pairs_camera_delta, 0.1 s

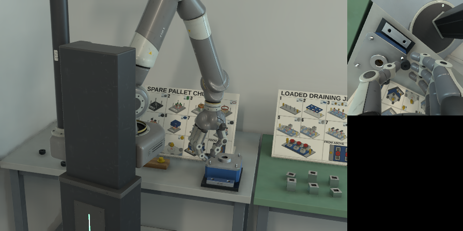R 128 140 1711, -7 94 33, -94 5 -34, 25, tips 0 -24 175, 30 21 177, 0 24 178, -30 22 178. Base. Camera 1575, 3 -94 -34

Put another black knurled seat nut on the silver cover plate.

position x=+9 y=+4 z=-5 rotation rx=+0.1 ry=-2.4 rz=-0.8 grip=-15 thumb thumb_x=+0 thumb_y=+3 thumb_z=-1 index index_x=+0 index_y=+1 index_z=+0 middle middle_x=+0 middle_y=-4 middle_z=-1 ring ring_x=+0 ring_y=+0 ring_z=+0 | base forward=+0 left=+0 turn_left=+0.0
